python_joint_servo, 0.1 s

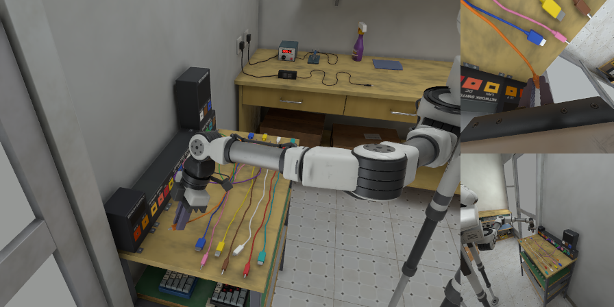R joints -65 103 101 84 -83 -70 -65, 836 293 95, 29 27 -92, -68 73 0, 11. Torso joints 592. Base. Camera 525 847 721, 25 -79 -56, -96 -29 -2
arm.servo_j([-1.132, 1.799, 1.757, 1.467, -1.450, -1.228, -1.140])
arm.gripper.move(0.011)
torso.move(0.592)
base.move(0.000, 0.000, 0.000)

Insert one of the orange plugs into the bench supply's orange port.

arm.servo_j([-1.135, 1.769, 1.722, 1.441, -1.475, -1.182, -0.893])
arm.gripper.move(0.000)
